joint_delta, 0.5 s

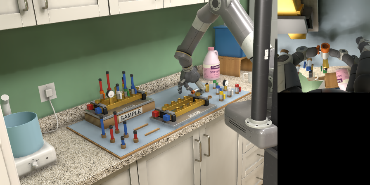R joints -26 31 -10 107 -42 45 6, 629 75 933, 25 -33 -91, 90 43 9, 27, tips 0 -28 158, 30 95 176, 0 22 159, -30 96 176. Torso joints 752. Camera -887 789 1502, 92 -23 -31, -27 -96 -9

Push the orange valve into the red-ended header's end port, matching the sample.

R593442591494614556307485t500515493i500500500m500482493r500499500
